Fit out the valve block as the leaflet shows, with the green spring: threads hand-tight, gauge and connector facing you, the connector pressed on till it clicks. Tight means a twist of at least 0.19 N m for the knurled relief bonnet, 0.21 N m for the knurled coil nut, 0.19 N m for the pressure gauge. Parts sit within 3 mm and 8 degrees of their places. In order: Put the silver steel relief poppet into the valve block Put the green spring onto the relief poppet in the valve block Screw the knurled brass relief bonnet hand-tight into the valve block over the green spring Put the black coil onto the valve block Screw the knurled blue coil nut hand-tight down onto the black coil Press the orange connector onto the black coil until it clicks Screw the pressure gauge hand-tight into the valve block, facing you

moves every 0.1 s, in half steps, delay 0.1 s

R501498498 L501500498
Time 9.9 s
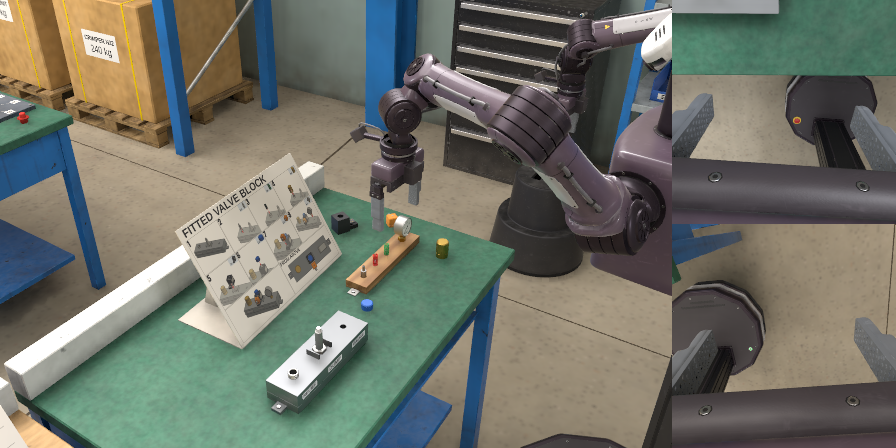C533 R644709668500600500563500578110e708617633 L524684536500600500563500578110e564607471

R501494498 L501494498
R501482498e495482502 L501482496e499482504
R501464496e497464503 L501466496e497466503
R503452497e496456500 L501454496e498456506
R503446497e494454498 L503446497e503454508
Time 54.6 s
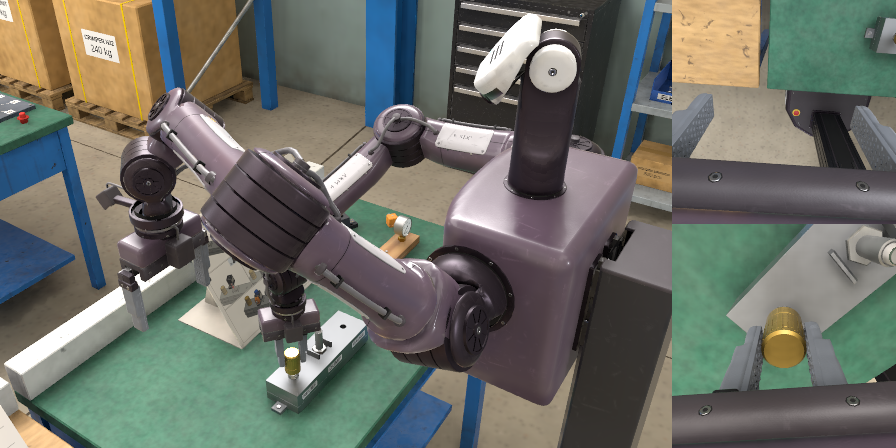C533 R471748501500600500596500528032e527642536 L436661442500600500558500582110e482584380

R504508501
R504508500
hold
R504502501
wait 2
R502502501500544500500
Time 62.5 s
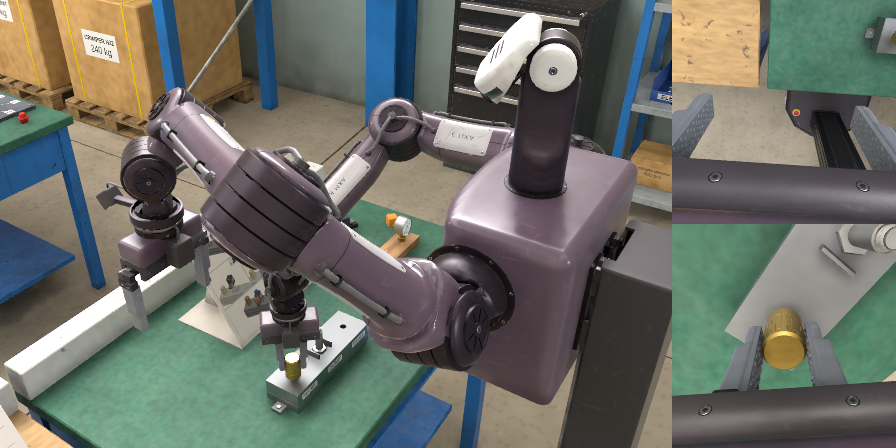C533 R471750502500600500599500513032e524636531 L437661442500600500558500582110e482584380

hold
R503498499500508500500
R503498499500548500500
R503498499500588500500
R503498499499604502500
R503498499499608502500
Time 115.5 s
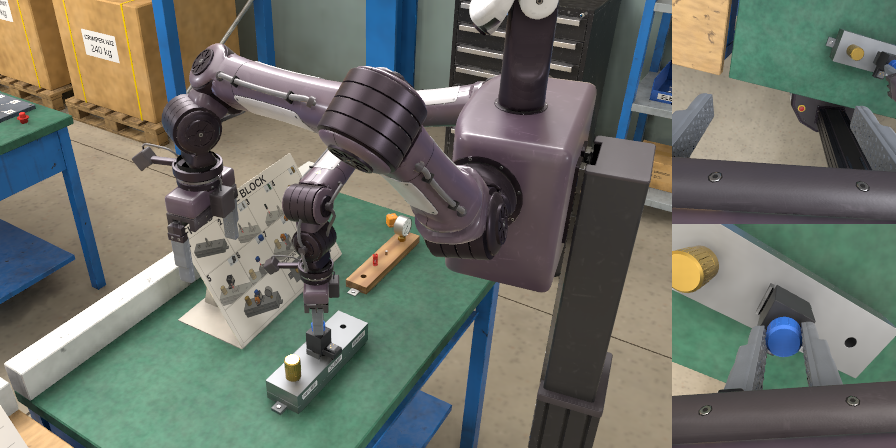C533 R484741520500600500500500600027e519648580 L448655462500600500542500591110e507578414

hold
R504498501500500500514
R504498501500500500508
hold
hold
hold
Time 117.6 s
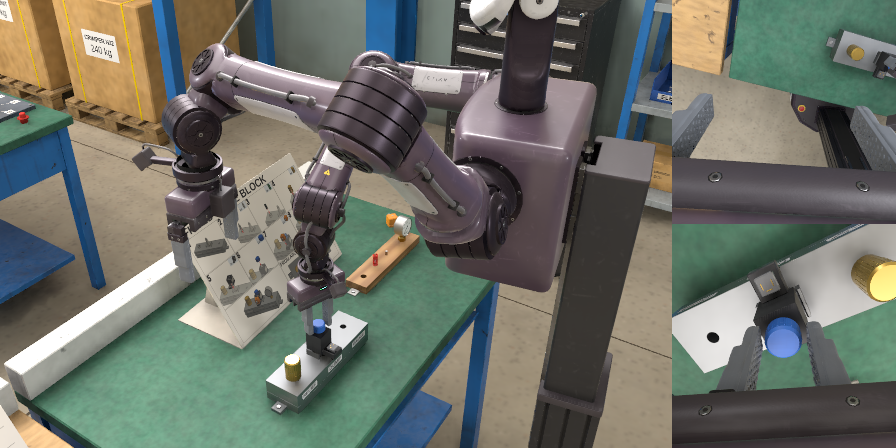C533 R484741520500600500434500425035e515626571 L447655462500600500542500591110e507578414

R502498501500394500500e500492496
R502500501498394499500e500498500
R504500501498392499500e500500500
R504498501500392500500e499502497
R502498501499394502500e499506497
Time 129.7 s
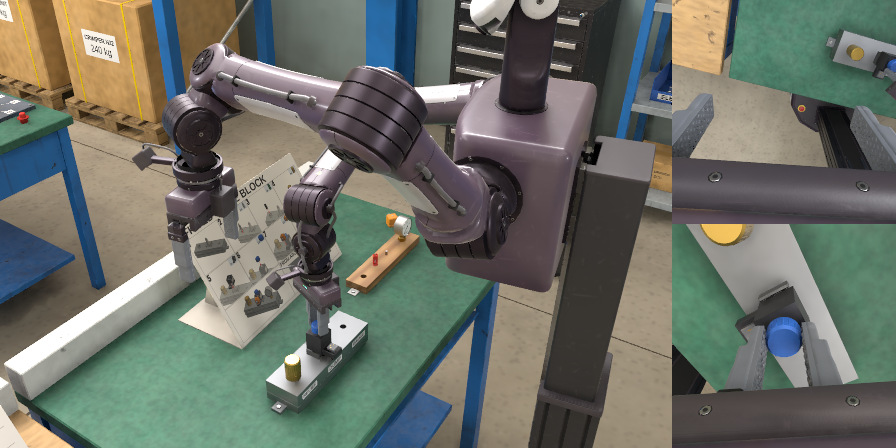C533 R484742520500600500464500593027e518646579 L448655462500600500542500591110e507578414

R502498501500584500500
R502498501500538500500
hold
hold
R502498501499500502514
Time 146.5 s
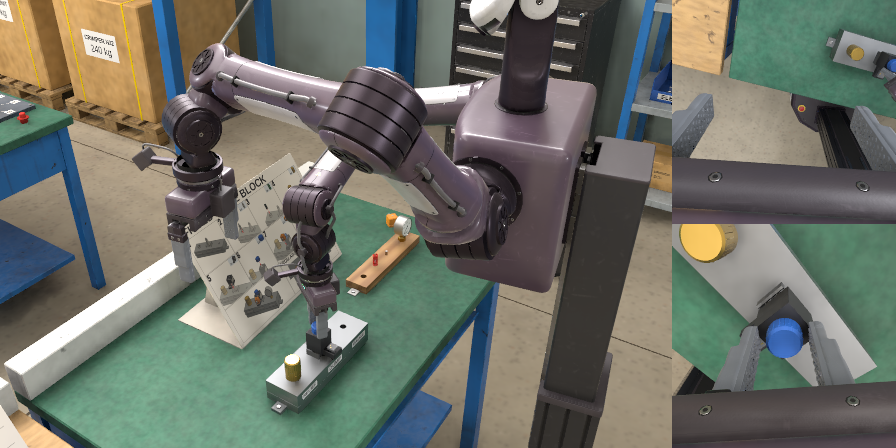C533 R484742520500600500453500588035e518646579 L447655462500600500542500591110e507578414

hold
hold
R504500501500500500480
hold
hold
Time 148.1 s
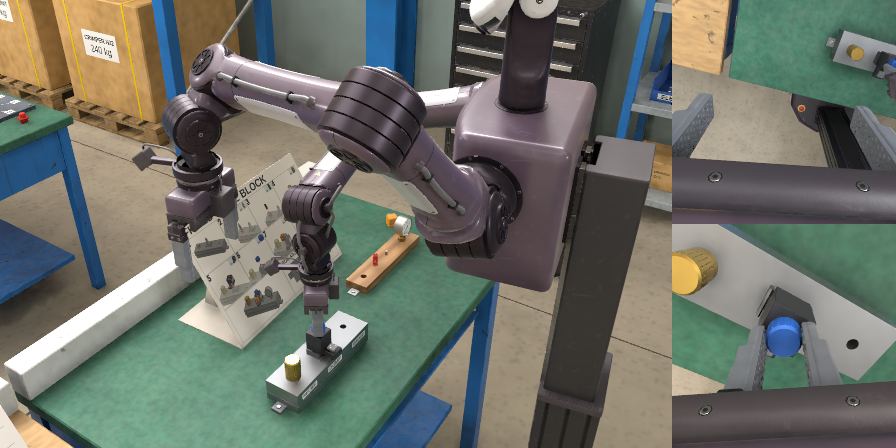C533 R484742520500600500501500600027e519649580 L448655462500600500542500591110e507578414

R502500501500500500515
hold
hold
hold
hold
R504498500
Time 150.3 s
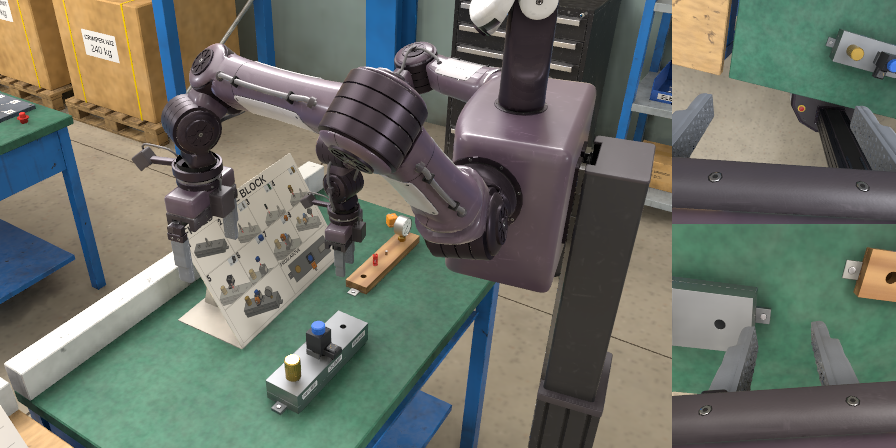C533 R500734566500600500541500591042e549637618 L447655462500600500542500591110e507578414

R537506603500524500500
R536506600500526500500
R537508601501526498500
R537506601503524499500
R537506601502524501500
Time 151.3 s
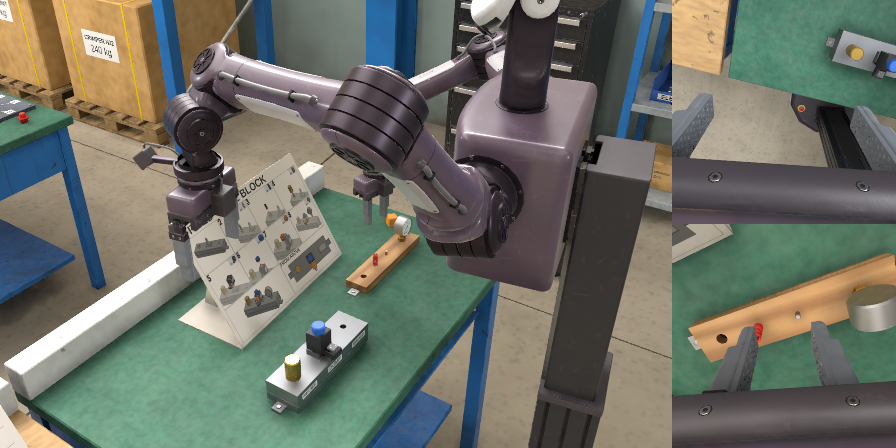C533 R520738624500600499579500561042e587637629 L448655462500600500542500591110e507578414

R538506599502524501500e519496501
R536508600502524501500
R534516599502526501500
R534530589500524500500
R524548565500520500500
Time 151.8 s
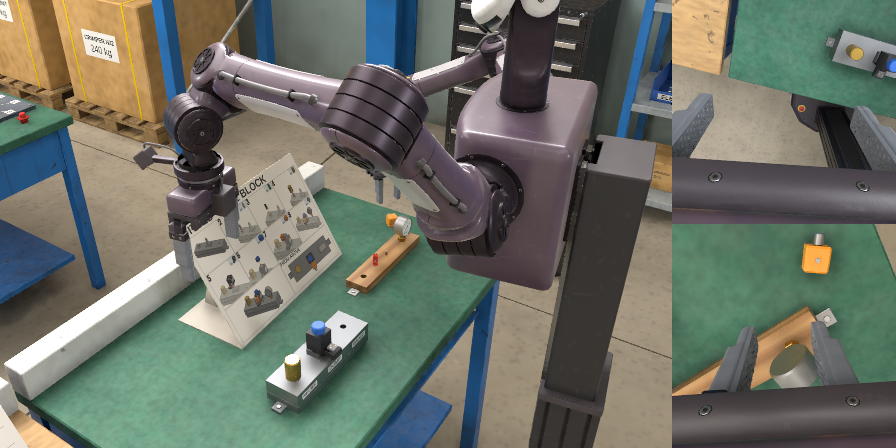C533 R530742652500600499592500540042e591638629 L448655462500600500542500591110e507578414

R515562538503518499500
R507554516503510499500
R504538501
R501518496
hold
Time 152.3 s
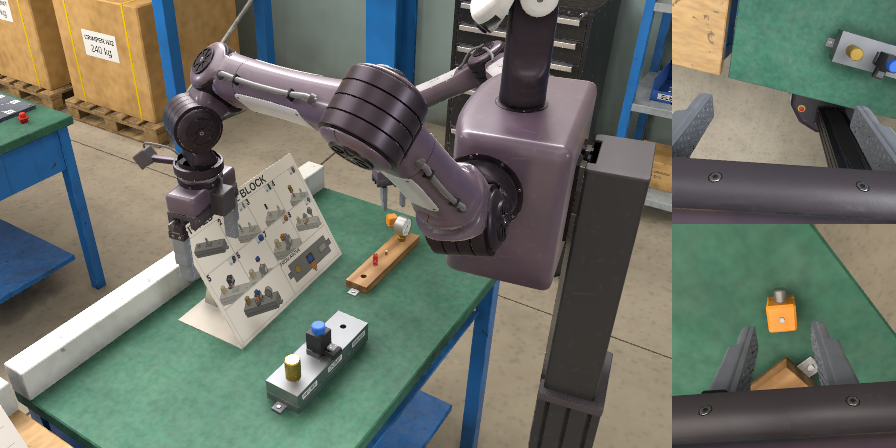C533 R533756660501600500595499531042e585643628 L448655463500600500542500591110e507578414

hold
hold
hold
hold
hold
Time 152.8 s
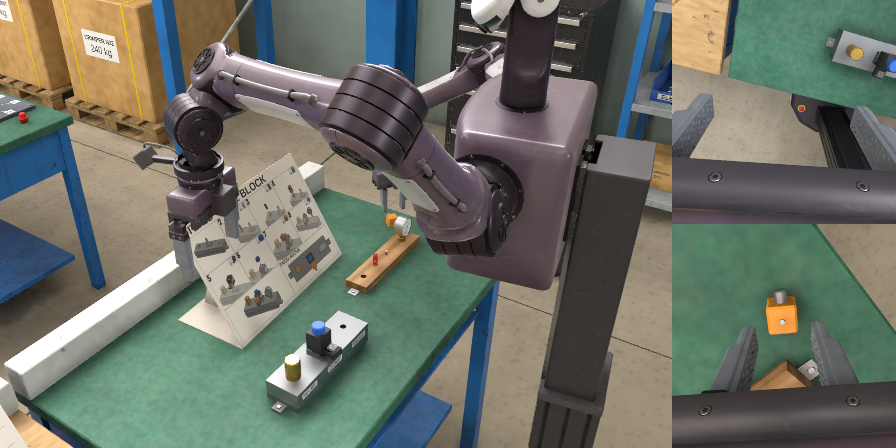C533 R533756660500600500595500531042e585643628 L448655463500600500542500591110e507578414

R500498496
hold
R501498496
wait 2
R501508498
R500522500
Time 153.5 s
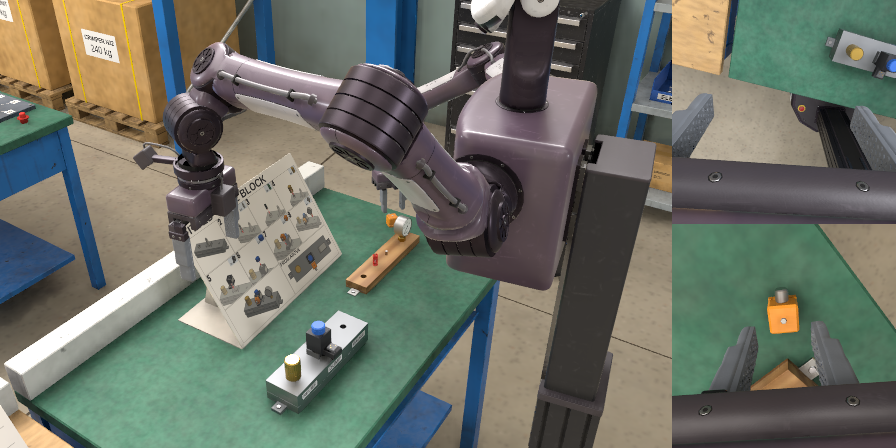C533 R532756660500600500595500531042e585643628 L448655462500600500542500591110e507578414

R500534500
R501540498e470516495
R500532500
R500518500
R503508497
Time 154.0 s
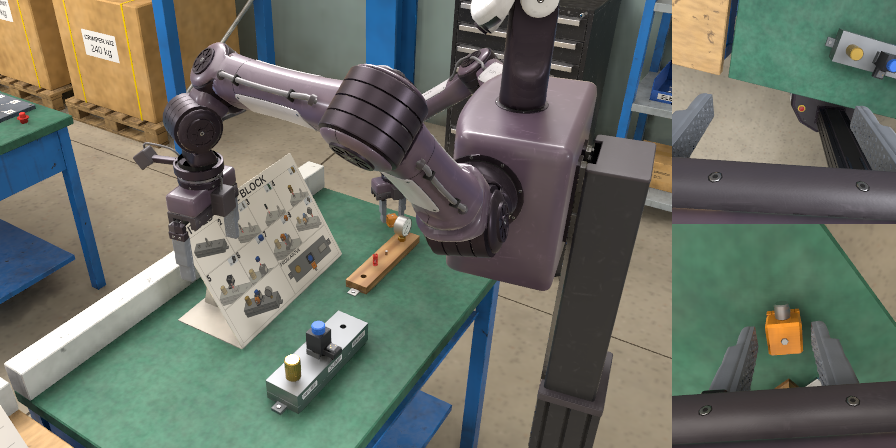C533 R532766660501600500595499531042e579648627 L448655463500600500542500591110e507578414

hold
hold
R501498498499500502475
hold
hold
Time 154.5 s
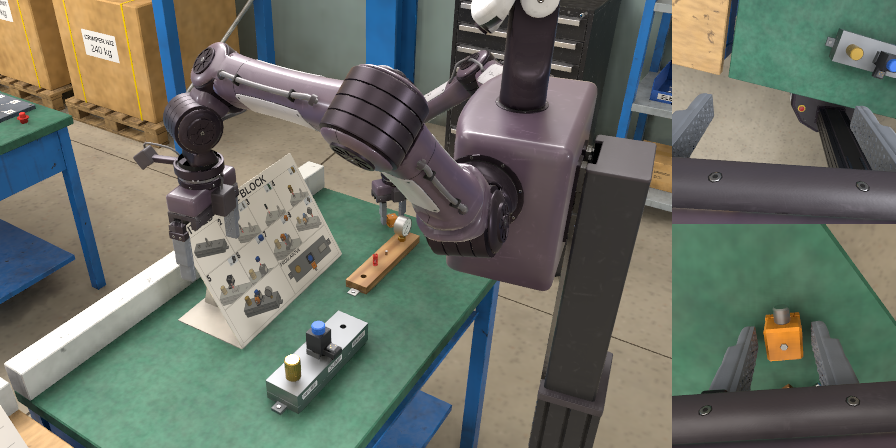C533 R532767660500600500595500531042e579648627 L448655462500600500542500591110e507578414

hold
hold
hold
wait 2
R501472496
R498446488501496498500
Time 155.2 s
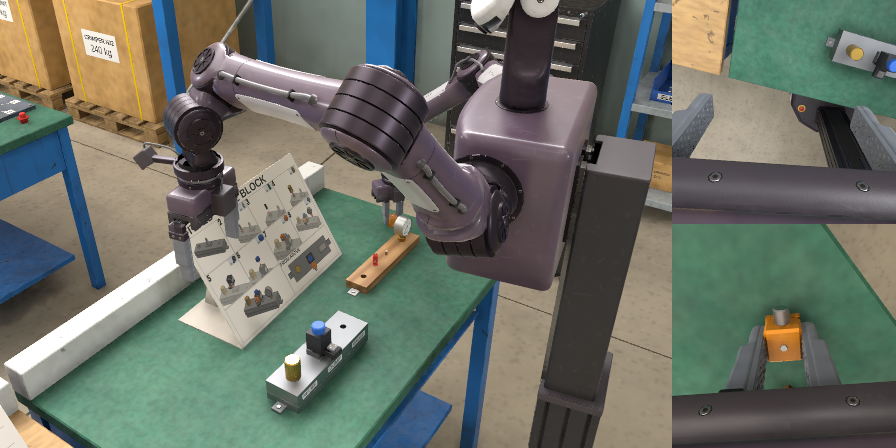C533 R532766660500600500595500531026e581647628 L448655463500600500542500591110e507578414

R491442458501470498500
R481452424500444500500
R477464407500432500500
R475474400500430500500
R475480400500428500500e487486501
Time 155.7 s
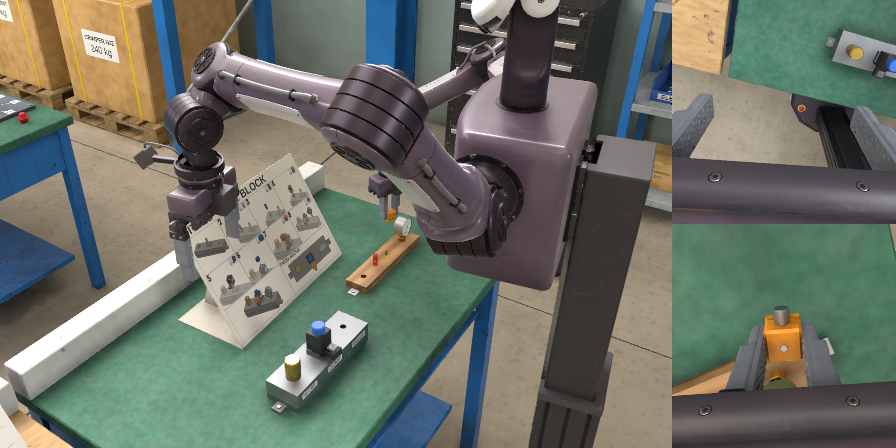C533 R528754646500600500578500563026e587641629 L448655462500600500542500591110e507578414

R474480402498428499500e478488500
R474480402498430499500e470492499
R475480400500430500500e462490498
R475480400500428500500
R475480400500428500500
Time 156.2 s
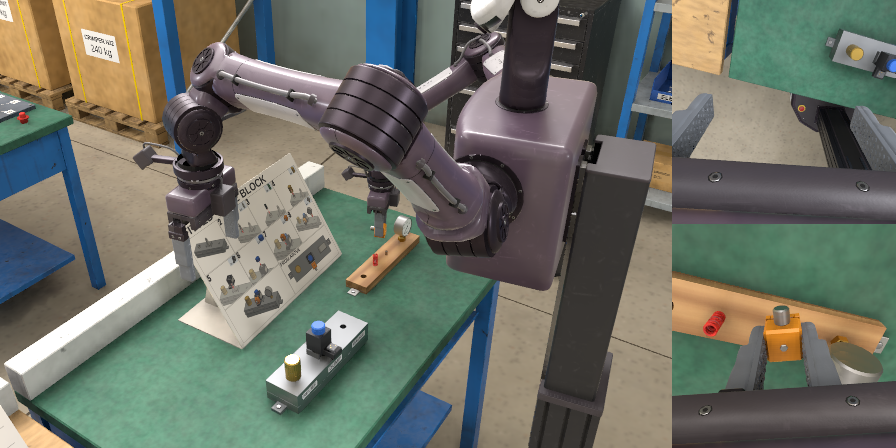C533 R521749618500600500520500598026e581637629 L448655462500600500542500591110e507578414

R475480400500430500500
R474480402498430499500
R474480402498430499500e428488482
R474480402500430500500e422488475
R474480402500430500500e421492471
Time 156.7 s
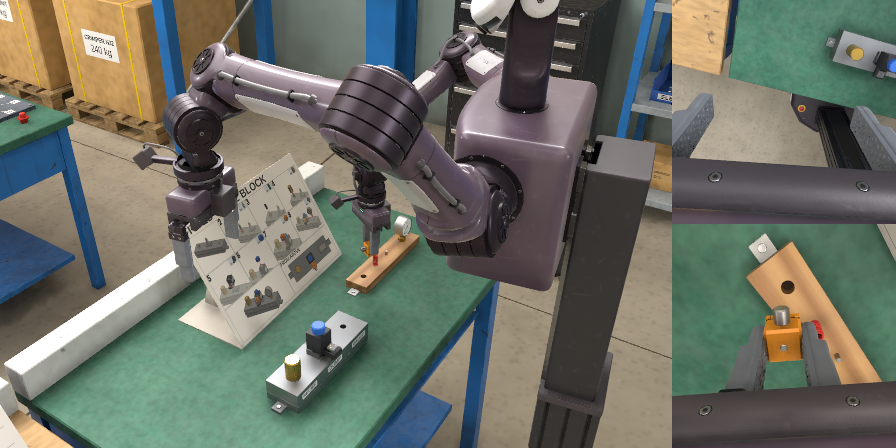C533 R513743591500600500452500588026e566636626 L448655462500600500542500591110e507578414

R474480402498428499500e420490464
R475480400497428501500e418490457
R476480402499430502500e419492449
R476480402500430500500e420492440
R476480402500430500500e423488433
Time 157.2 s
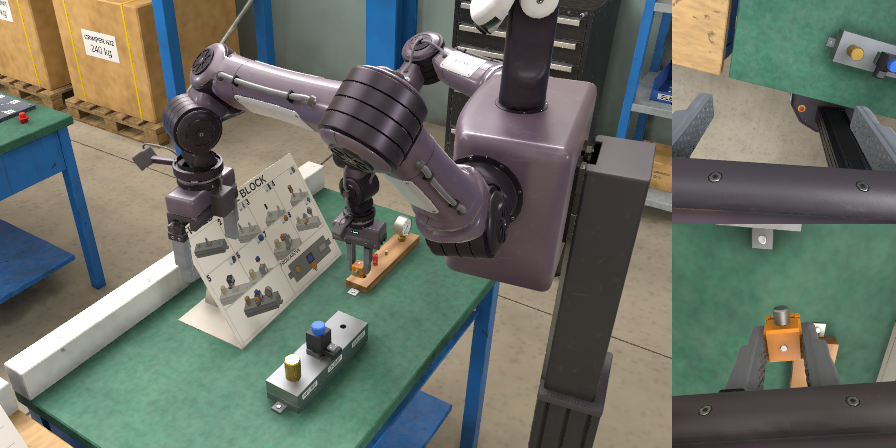C533 R505738560500600500405500530026e540632612 L448655462500600500542500591110e507578414

R476480402499430502500e428486426
R476480402497430501500
R476482402498430499500
R476484404500428500500
R476490404499428502500
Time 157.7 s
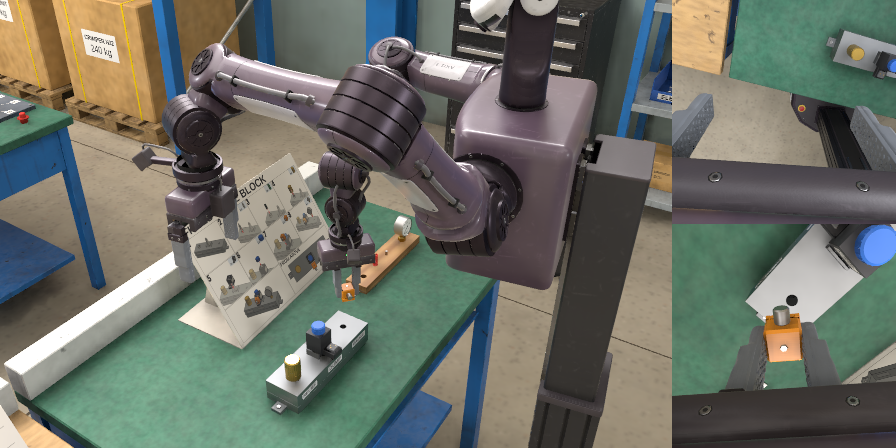C533 R497733533501600500408501462026e522628590 L448655462500600500541500591110e507578414

R478504409499432502500
R484530431499440502500e472508424
R491552458499450502500e481520439
R498550484498472499500e490522466
R501536498e494520487
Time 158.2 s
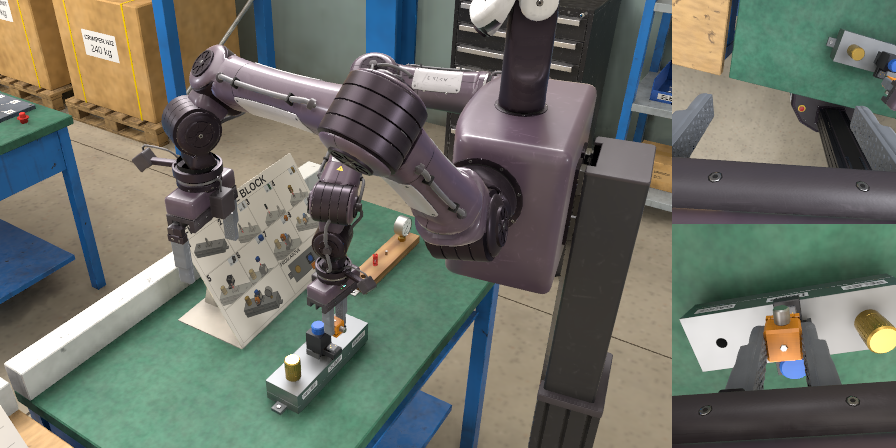C533 R492740514500600500443501418026e515631572 L447655462500600500542500591110e507578415

R503520503499500502500e497514497
Re498506499
hold
hold
hold
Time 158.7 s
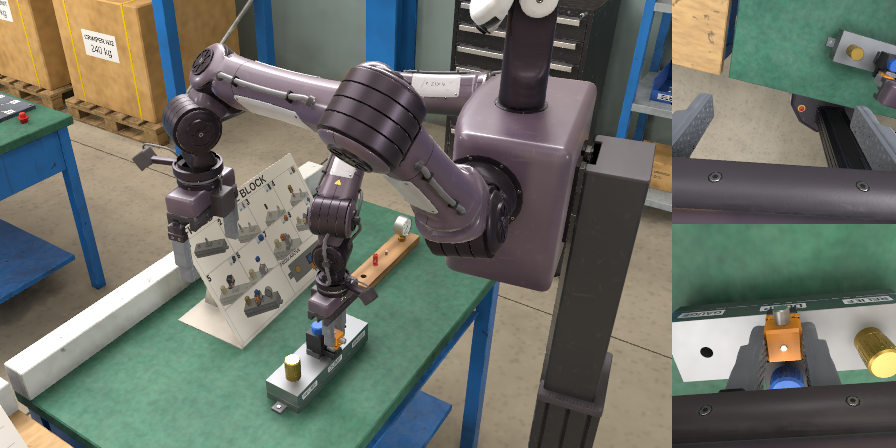C533 R492744514500600500444500417026e515633571 L448655462500600500542500591110e507578414

hold
R503500503
R502500505
hold
R504498501
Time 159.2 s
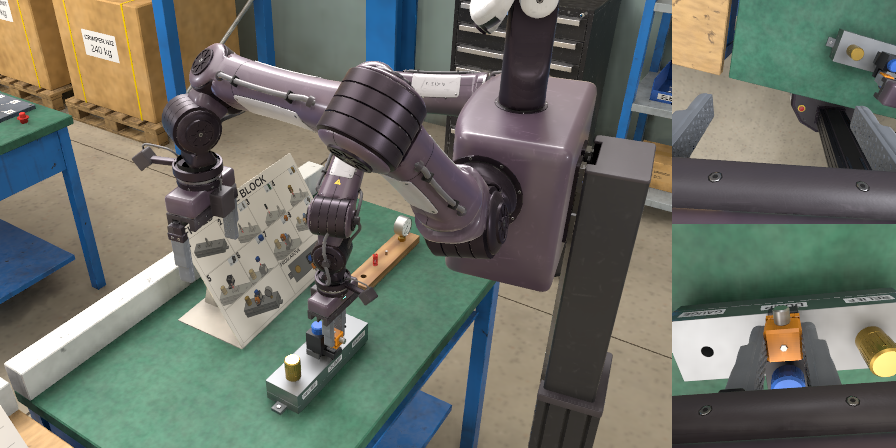C533 R492744514500600500443500418026e515633572 L447655462500600500542500591110e507578414

hold
hold
R499502504500496500500
R495504507500494500500
R499506504
R502508501
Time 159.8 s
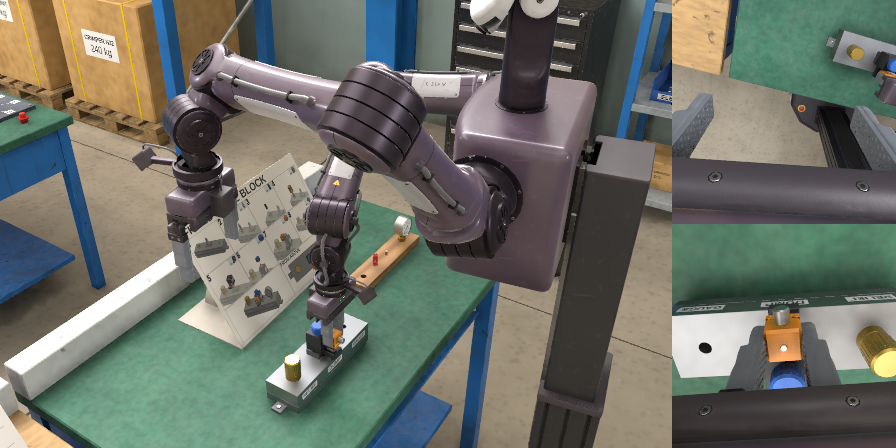C533 R491745515500600500446500416026e515633572 L447655462500600500542500591110e507578414

R502508501
R502508501
R502508501
R504508501
R504510500
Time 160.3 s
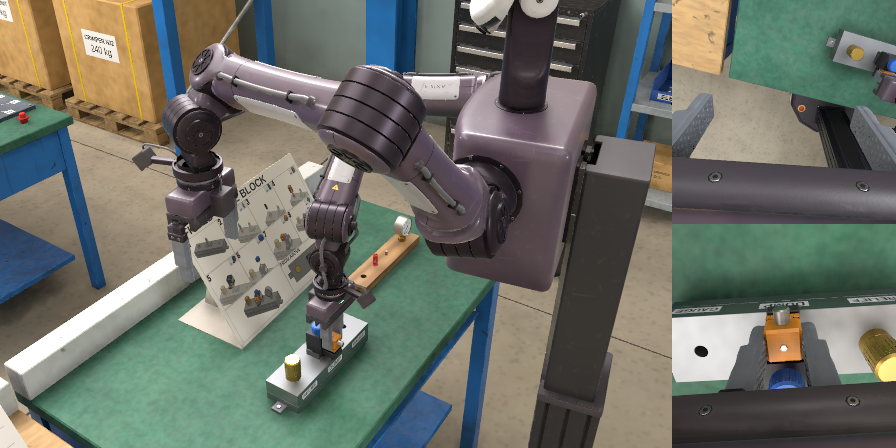C533 R491747515500600500446500416026e515635571 L448655462500600500542500591110e507578414

R504512500
R504516500
R504518500
hold
hold
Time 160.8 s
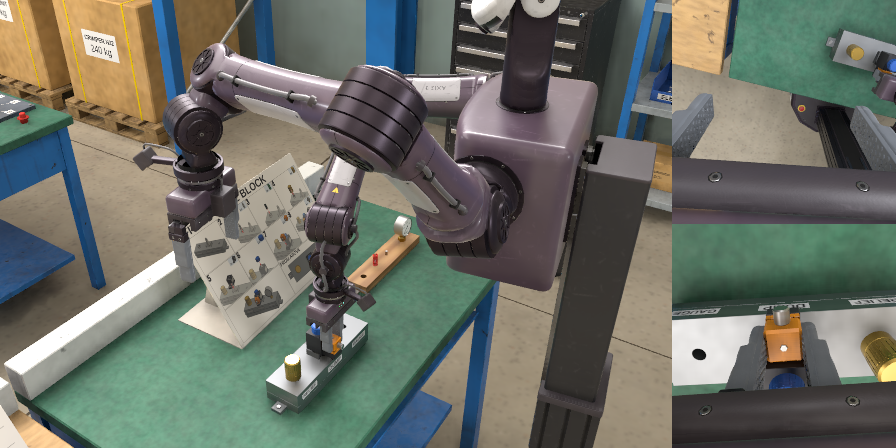C533 R491749515500600500445500416026e515636570 L448655462500600500542500591110e507578414

R504506500
R504502500
R504498500
R504494500
R504492500
hold
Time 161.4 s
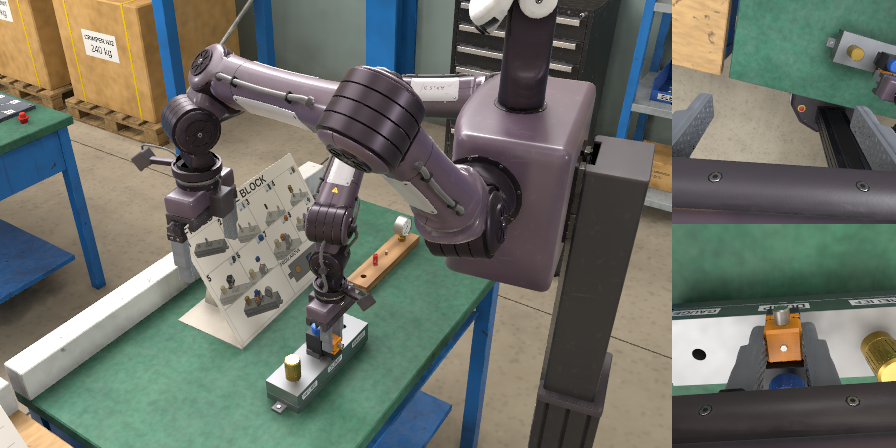C533 R491749515500600500446500416026e515636571 L447655462500600500542500591110e507578414

hold
R504498501
hold
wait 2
R502498501
hold
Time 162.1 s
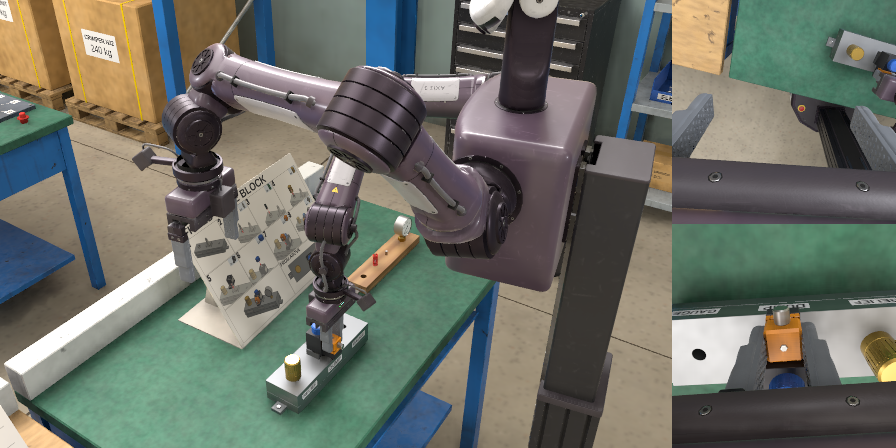C533 R491749515500600500446500416026e515636571 L447655462500600500542500591110e507578414

hold
hold
R502498501500500500515
hold
hold
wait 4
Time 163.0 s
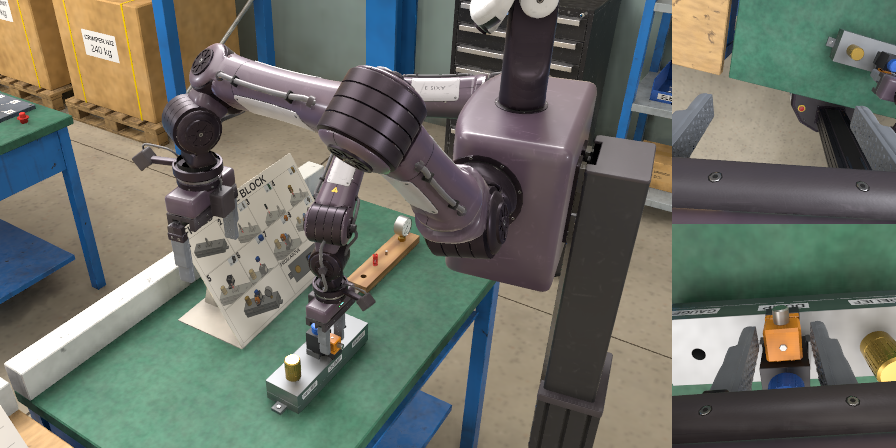C533 R491749515500600500446500416041e515636571 L447655462500600500542500591110e507578414

hold
R506468502
R507438505500498500500
R512422520500488500500
R519422540500478500500
R529448568500468500500
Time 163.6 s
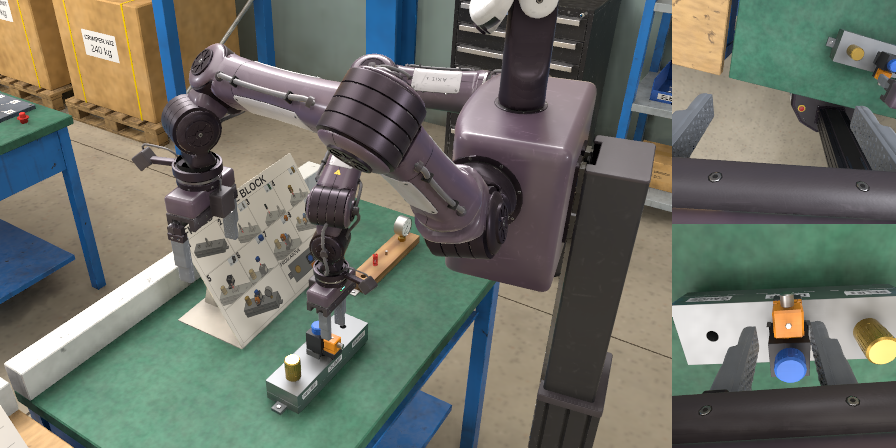C533 R492735518500600500451500413041e517625578 L447655462500600500542500591110e507578414

R537482590500464500500e536462572
R542500601500462500500e541468570
R542506601500462500500e546472568
R540508600501462498500
R541508598501462498500e556498572
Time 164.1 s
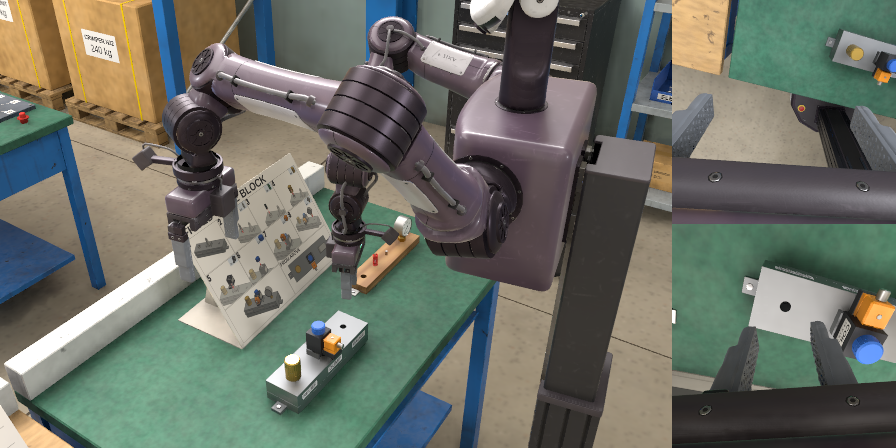C533 R502732543500600500484500401041e530616598 L448655462500600500542500591110e507578414

R541508598500462500500e571520586
R543510599500462500500e584536587
R542510601500462500500e595540581
R540508600500462500500e605544572
R540508600500462500500e608546558
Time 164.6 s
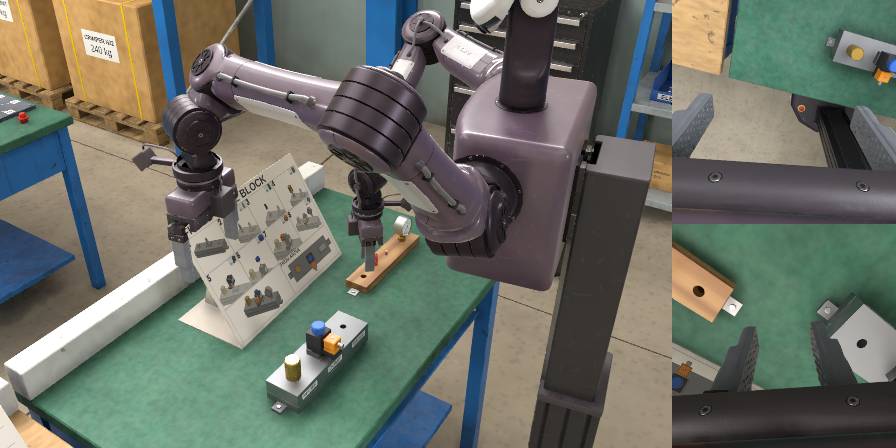C533 R513734571500600500521500402041e555625621 L448655462500600500542500591110e507578414

R541510598500462500500e613542547
R540508600500462500500e604528531
R542508601503460499500e590516518
R539508597500460500500e584518512
R538508599500462500500e578512505
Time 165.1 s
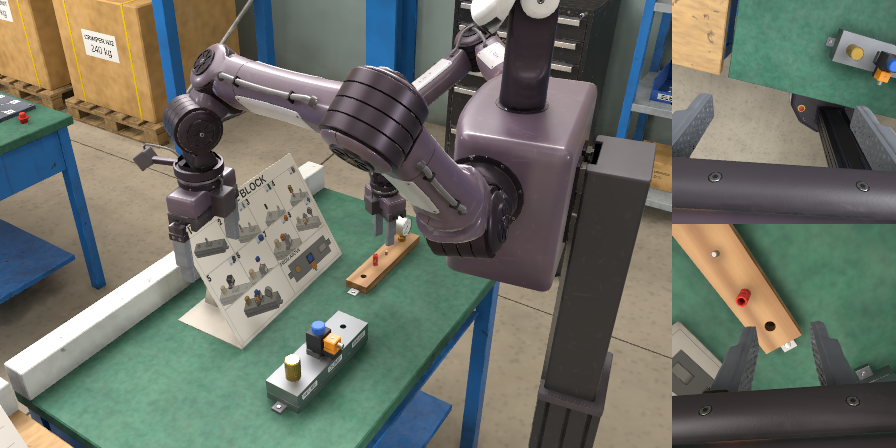C533 R523737596500600500552500414041e579631629 L448655462500600500542500591110e507578414

R541508598500462500500e565506500
R540506595502462501500e555506498
R536506588502466501500e545510496
R532506577500474500500
R523504556500484500500
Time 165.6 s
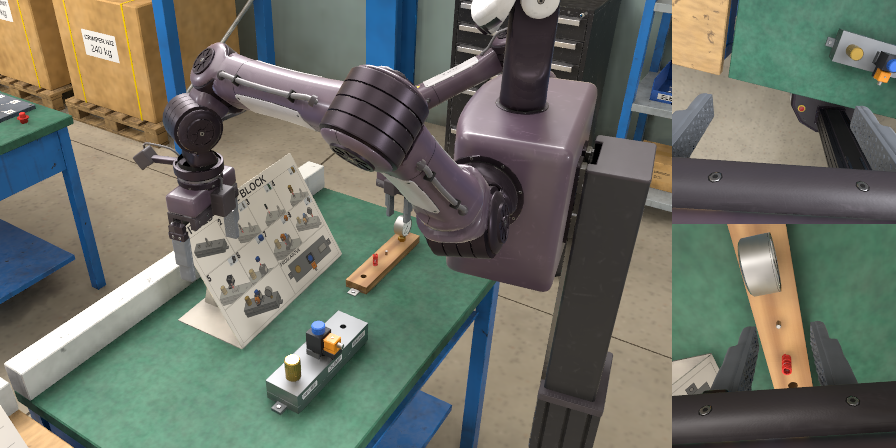C533 R534739625500600500580500439041e600634628 L448655462500600500542500591110e507579415

R516502536
R509500516 L501500496
hold
hold
hold
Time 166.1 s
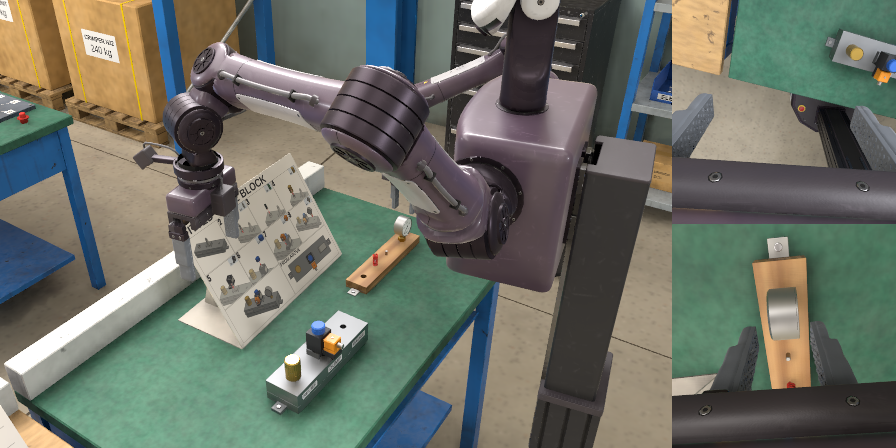C533 R537740633500600500582500443041e602635628 L448655462500600500542500591110e507579415

hold
hold
R501498496
R500498494
R500498496
hold
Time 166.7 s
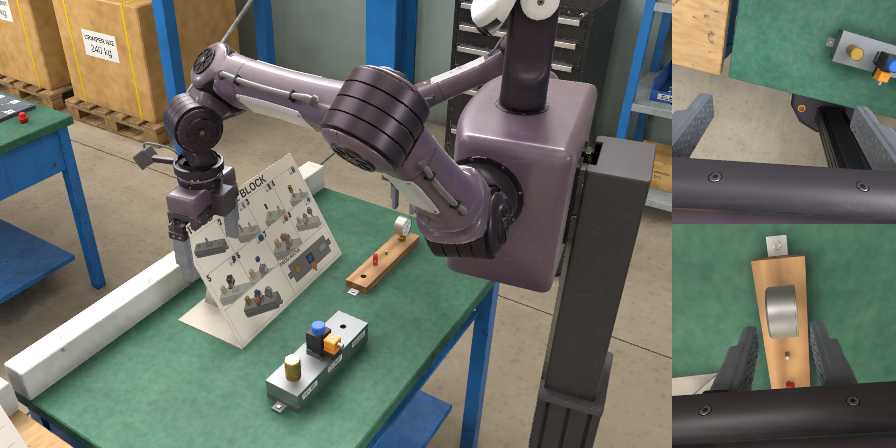C533 R537740632500600500582500443041e602635628 L448655462500600500542500591110e507579415

hold
R500510500
R500520500
R500530500
R500536500
R501540498
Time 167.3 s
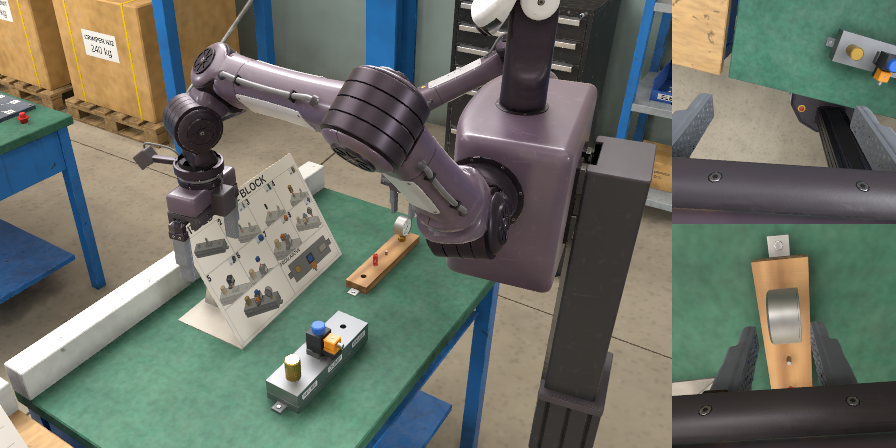C533 R536745632500600500582500443041e598636628 L448655462500600500542500591110e507579415

R501538498
R503528499
R503518499
R501508496
hold
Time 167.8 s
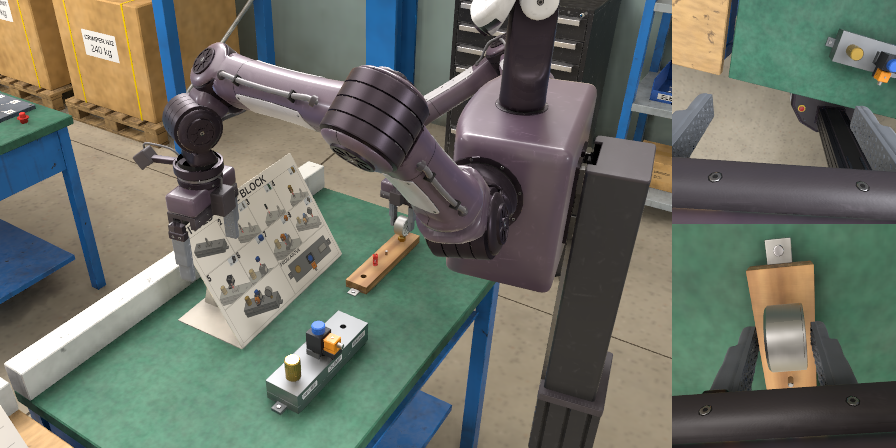C533 R537754632500600500582500443041e595638629 L448655462500600500542500591110e507579415

R501498498
R503498499500500500476
hold
hold
hold
R501498498
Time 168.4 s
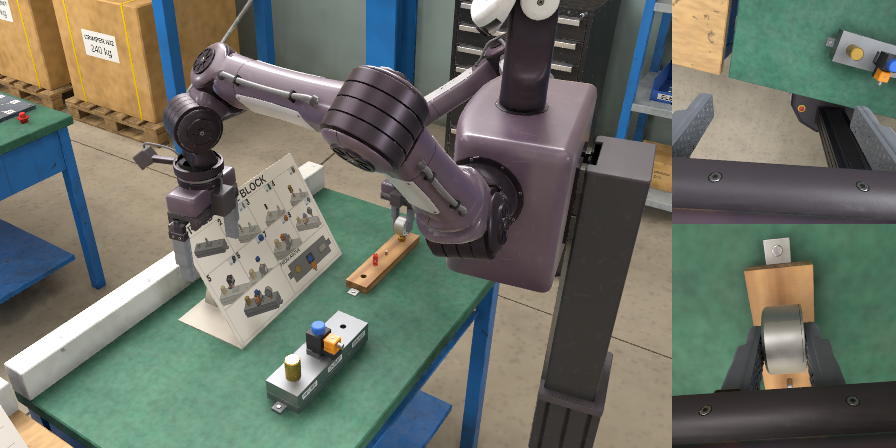C533 R537754632500600500582500443026e595638629 L448655462500600500542500591110e507579415

hold
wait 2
R501472498
R501444498502500501500
R499420491
R495410481
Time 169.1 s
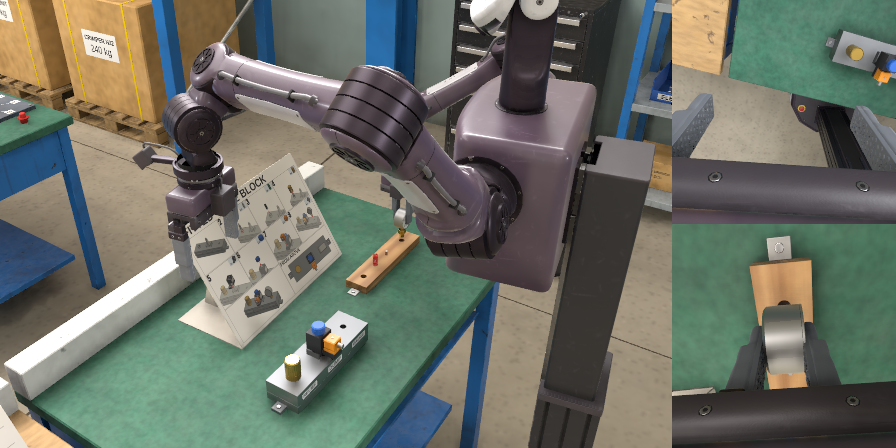C533 R536743632499600500582501443026e600636628 L448655463500600500542500591110e507579415

R482426452
R469454425
R462480412e445488508
R460498405e431490507
R461504403e425498505
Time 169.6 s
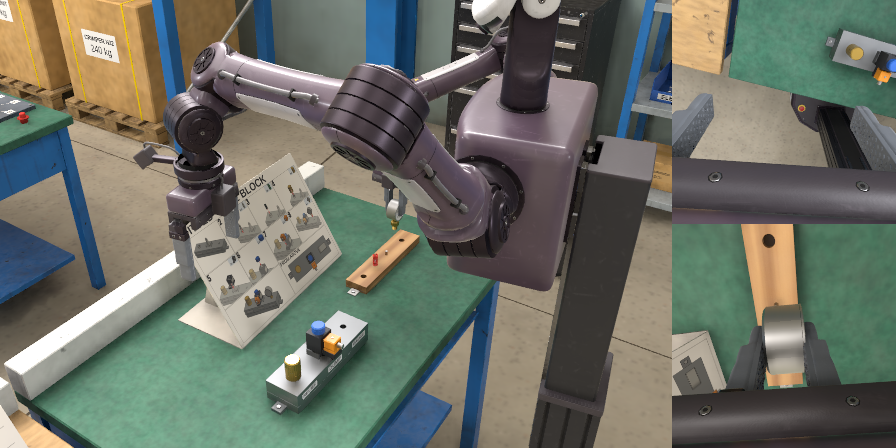C533 R529732615500600500582500443026e597633629 L448655462500600500542500591110e507578415

R465504404e421500499
R464502406
R463504408
R462504405
R462504405
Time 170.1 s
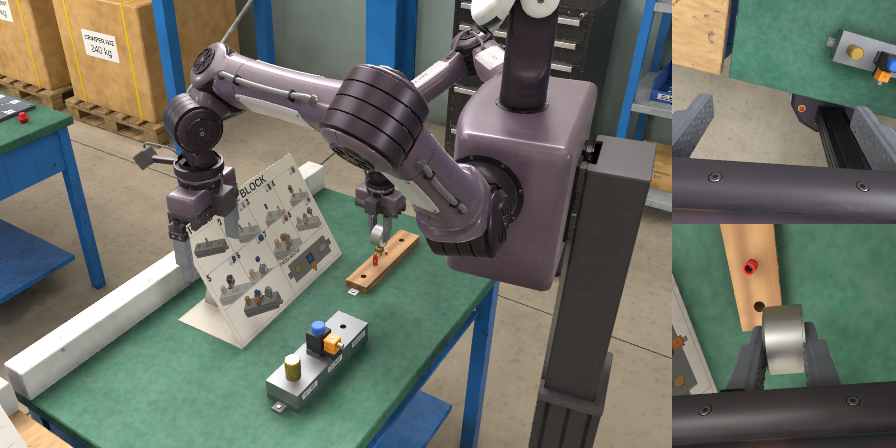C533 R517735586500600500582500443026e569634627 L448655462500600500542500591110e507578414

R462504405
R462504405
R463504408e408508450
R463504408
R463504408
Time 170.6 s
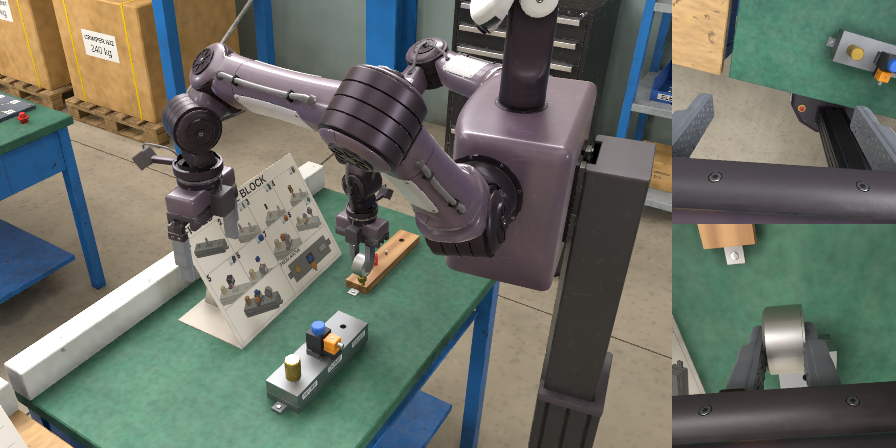C533 R506736560500600500582500443026e544637615 L448655462500600500542500591110e507578414

R465506409
R469508417
R474512430
R482516454
R492518477
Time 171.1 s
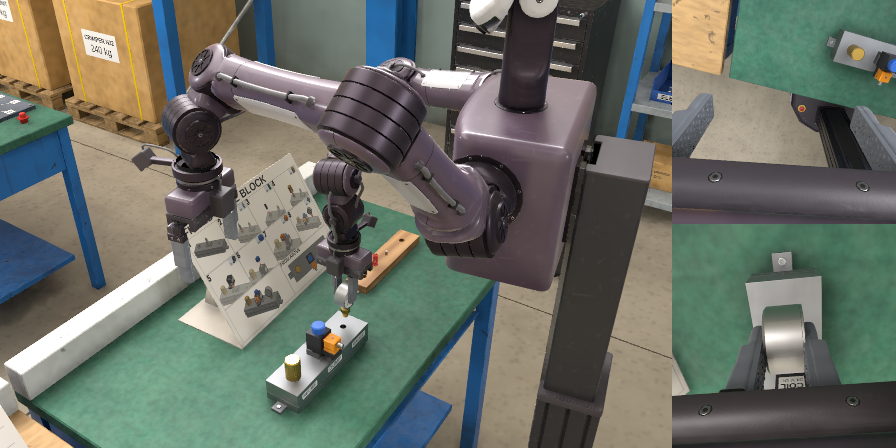C533 R497740539500600501582500443026e528642599 L447655462500600500542500591110e507578414

R500510494
R502502501
hold
hold
hold
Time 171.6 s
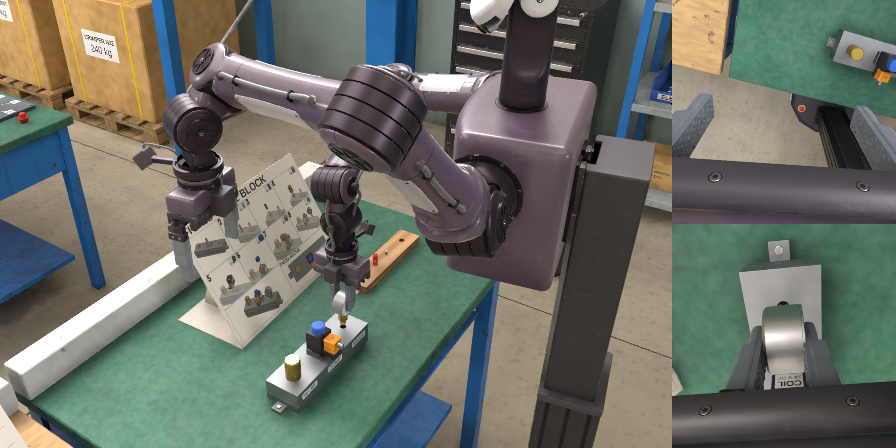C533 R497742538500600500582500443026e528644598 L448655462500600500542500591110e507578414

hold
R504496501
R505496504
hold
hold
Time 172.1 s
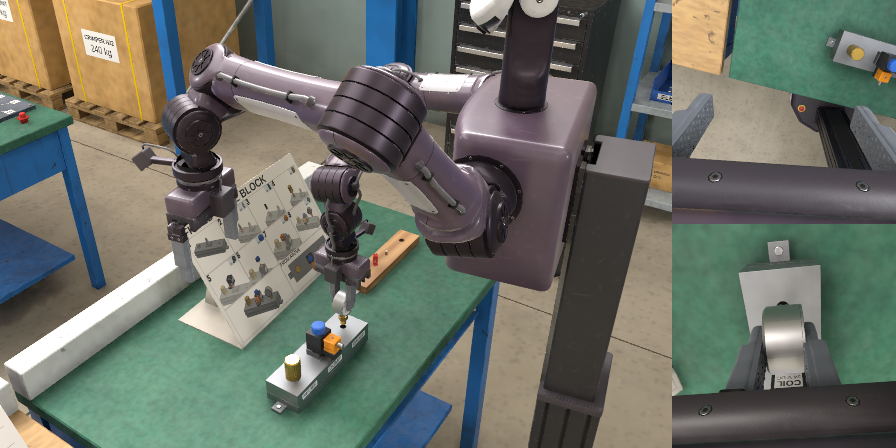C533 R497742538500600500582500443026e528643598 L447655462500600500542500591110e507578414

hold
R502502501500498500500
R501506503
R501508503
R504508501
R504508500
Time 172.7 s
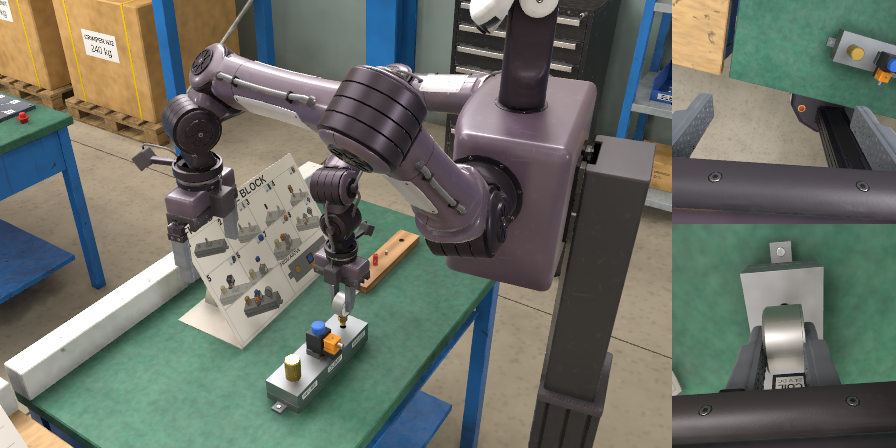C533 R496743539500600500583500444026e528644598 L447655462500600500542500591110e507578414

R504508501
R504510501
R502508501
R501504503
hold
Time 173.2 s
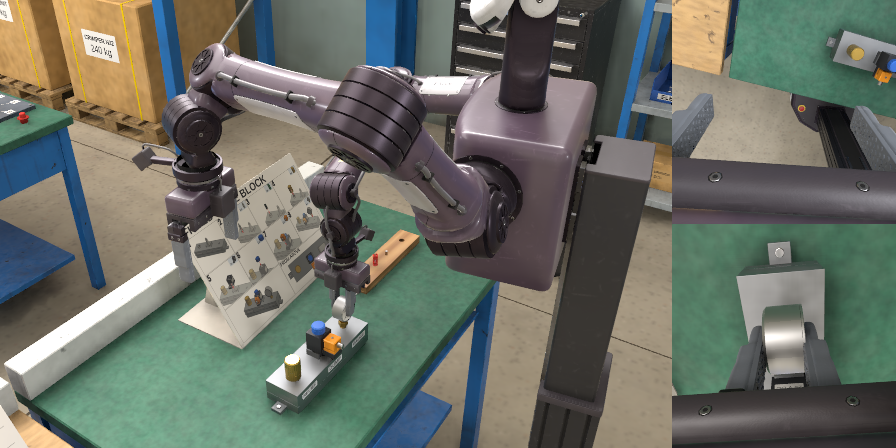C533 R497746538500600500583500444026e528646598 L448655462500600500542500591110e507578414

hold
hold
R504502501502544501500
R504500501502590501500
R504500501500604500500e507522503
